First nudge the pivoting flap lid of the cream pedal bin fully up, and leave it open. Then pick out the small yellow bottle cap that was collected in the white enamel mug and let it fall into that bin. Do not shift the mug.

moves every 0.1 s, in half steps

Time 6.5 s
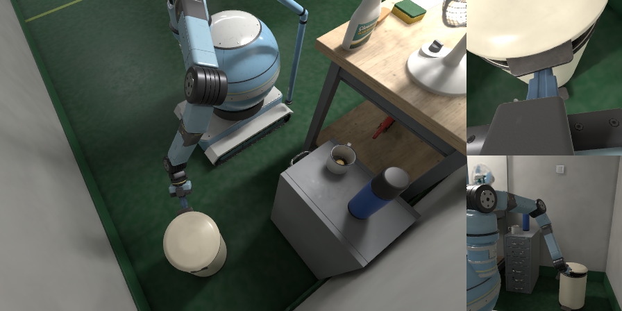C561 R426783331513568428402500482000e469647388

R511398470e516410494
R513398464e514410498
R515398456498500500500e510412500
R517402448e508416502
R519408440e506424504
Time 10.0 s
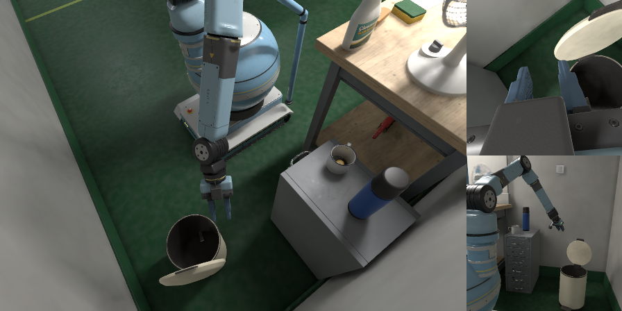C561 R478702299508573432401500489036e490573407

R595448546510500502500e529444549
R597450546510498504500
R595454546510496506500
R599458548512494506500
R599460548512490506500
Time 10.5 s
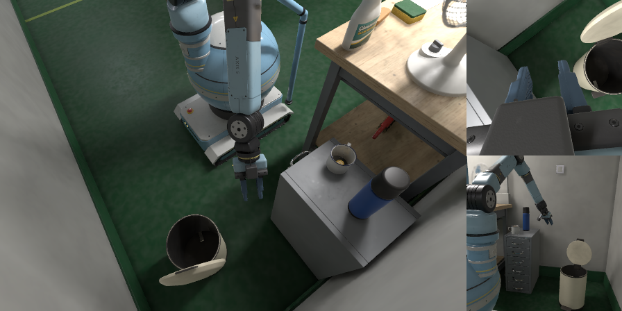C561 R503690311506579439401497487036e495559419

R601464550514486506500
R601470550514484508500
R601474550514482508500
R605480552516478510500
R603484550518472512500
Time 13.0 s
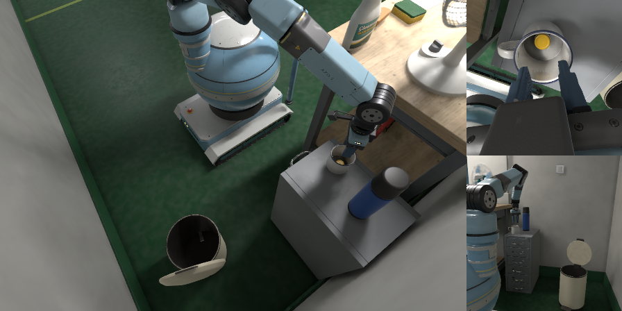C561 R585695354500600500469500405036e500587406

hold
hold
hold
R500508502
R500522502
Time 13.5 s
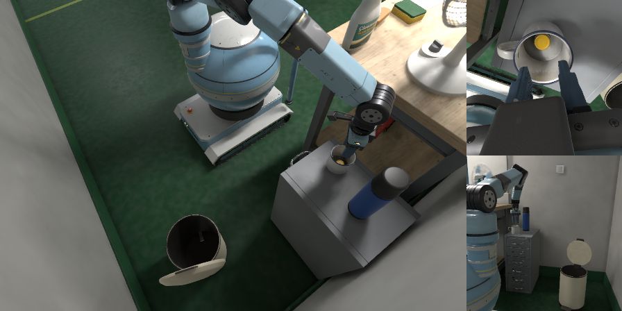C561 R585695354500600500469500405036e500587406

R500538502
R500548502
R500554502
R502554502
R502554502
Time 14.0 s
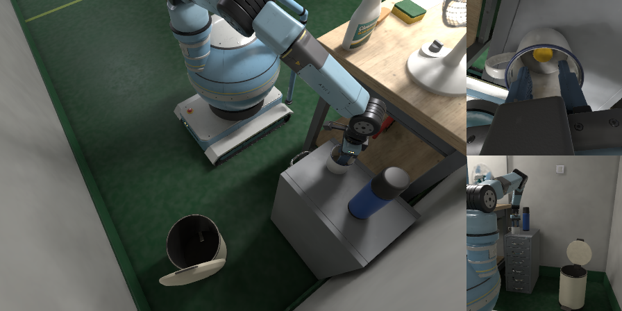C561 R585710355500600500469500405036e502595405

R502550500
R500542500
R500534500498500500500
R500528500
R500522500
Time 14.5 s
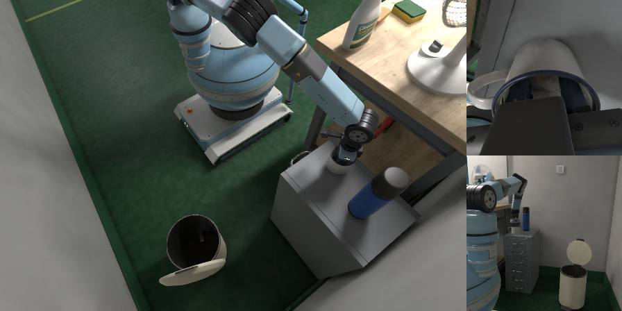C561 R585720354500600500469500405036e504602404

hold
R500502500
R500498500500500500496
hold
hold
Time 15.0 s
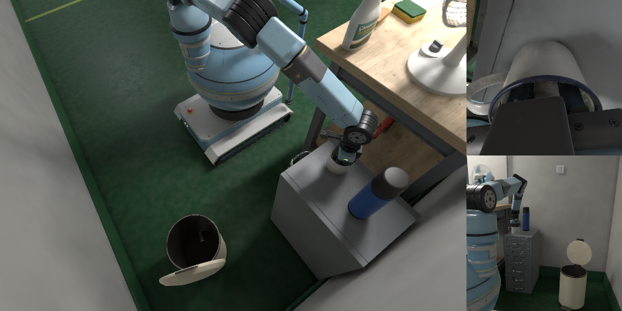C561 R585721354500600500469500405033e505603404

R500498500500500500496
hold
R500498502500500500496
Re494504494
hold
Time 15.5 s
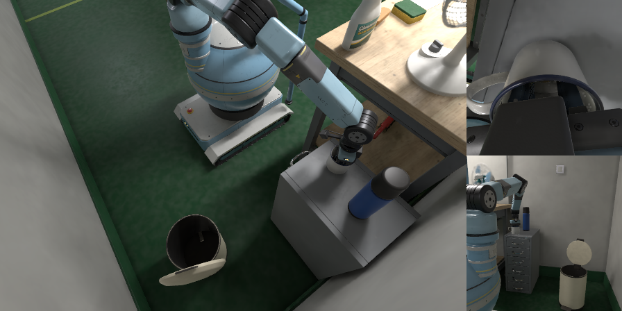C561 R585721355500600500469499405031e504603404

hold
R500498500
hold
hold
hold
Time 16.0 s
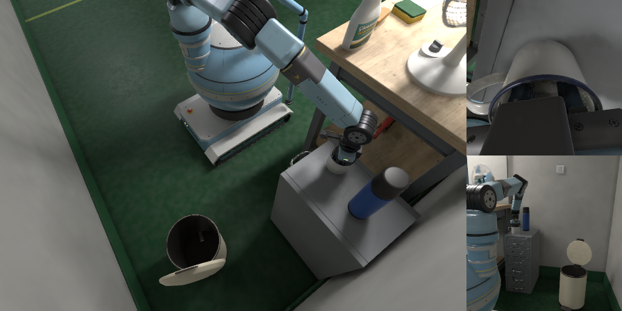C561 R585721354500600500469500405031e504604403

R500484500
R500468500
R500440500
R500420500
R500406500
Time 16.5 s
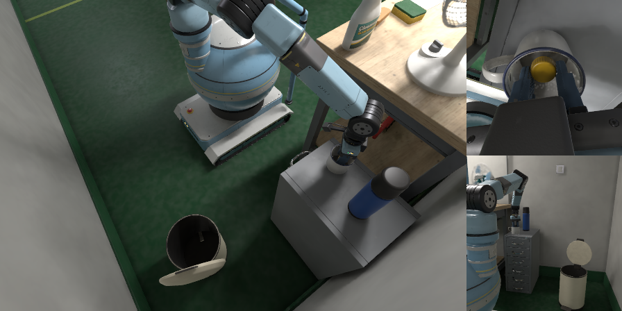C561 R584708354500600499469499405031e502596404

R500408500
R494412498500502498500
R482424494498502494500
R466448487496504488500
R452474481496506484500
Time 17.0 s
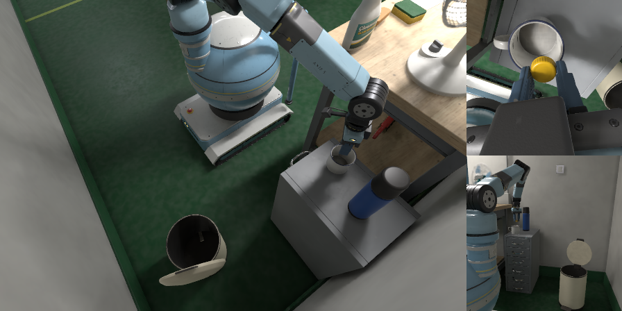C561 R581690353504600498468499405031e494580406

R429494474491510476500
R413506468489512470500
R401514462487514466500
R401518462485514466500
R401520462485514468500
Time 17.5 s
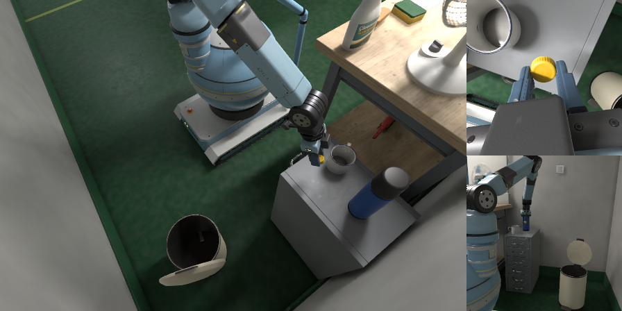C561 R556693343532593484456499410031e468569402

R403528462485514468500
R401534462485516472500
R403536464485516474500
R405540464486518478500
R403546464488520484500
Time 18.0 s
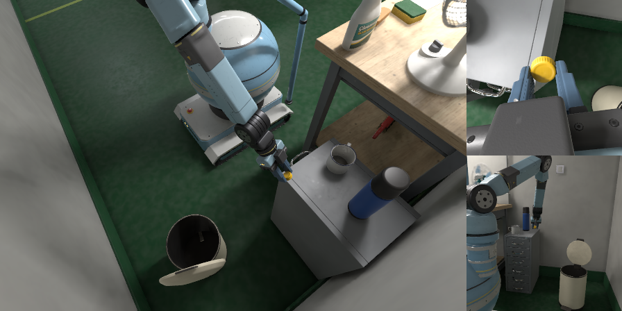C561 R530703333548581466443500418031e449569399

R405550466492520488500
R405554466494520492500
R405558466496522496500
R409560468498524498500e504532486
R409564468498524500500
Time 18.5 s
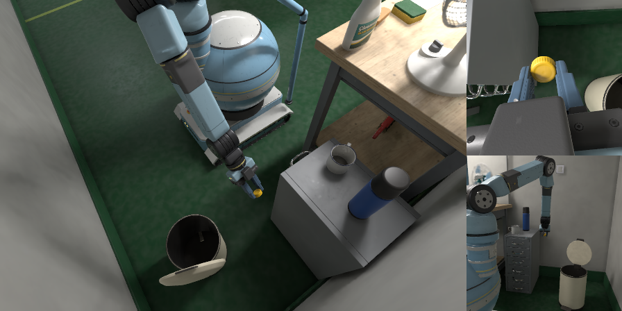C561 R505719325545577454428501431031e444576395

R411566470498524500500
R411568470500524500500
R411570472500524500500
R413572472498522500500
R417574474498522500500
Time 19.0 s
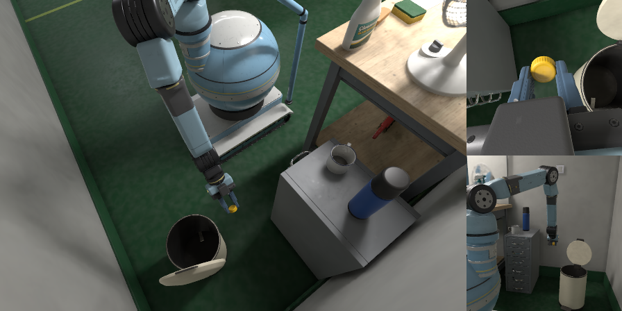C561 R484736317536576446416501446031e442590390

R417576474498524500500
R419578474498524500500
R421578474498524500500
R421580476500524500500
R423580476500524500500
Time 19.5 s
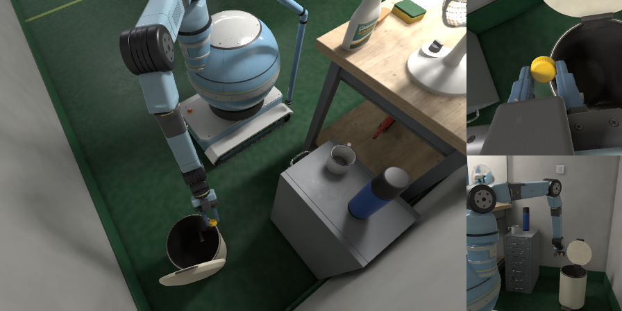C561 R463757310524576439406501465031e438609385

R423582476498524500500
R425584478498524500500e500590494
R427584478498524500500e500592498
R434578479498522500500
R440570483498520502500
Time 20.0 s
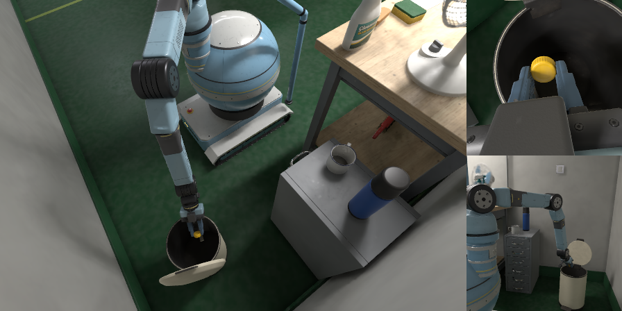C561 R441782304509575434401501487031e435633384

R456552487500514502500
R474530491500508500500
R488512496500504500500
R498502500
hold
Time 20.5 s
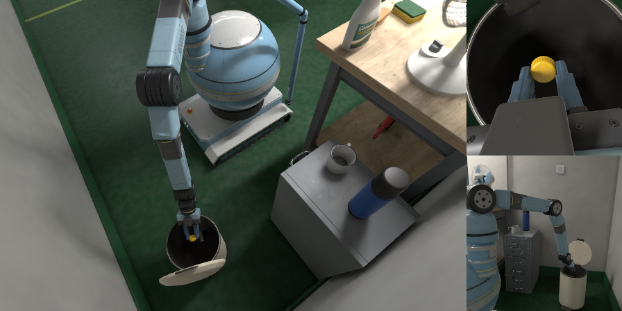C561 R436788302505575434400500493031e434642385

hold
hold
R500496500500500500519
hold
hold
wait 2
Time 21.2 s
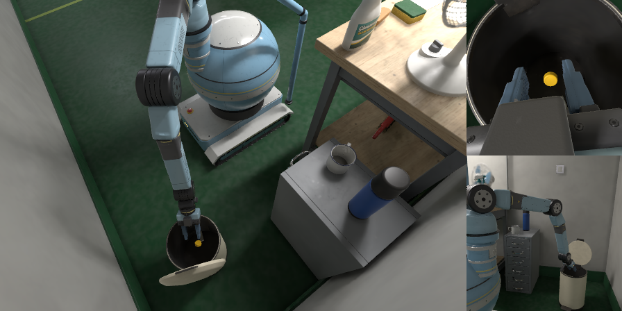C561 R436788302505575434400500493050e434642385

hold
R500494504498500500540
R500486508498500500540
R500470518500500500536
R499452528
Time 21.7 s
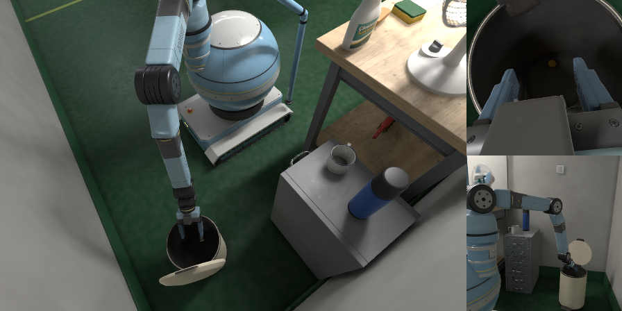C561 R436787303505574433400500493072e434638385

R497436538
R497424546
R497418550
R497416552
R497420548
